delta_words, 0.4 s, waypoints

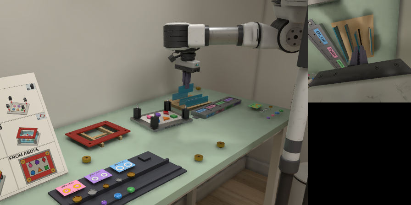R 157 411 1485, 0 100 1, -68 -1 74, 3. Base. Camera 499, 1 32 95, 100 -3 0

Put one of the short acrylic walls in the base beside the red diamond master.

R left 15 up 24 near 52 ccw 26 close 3 B500500500
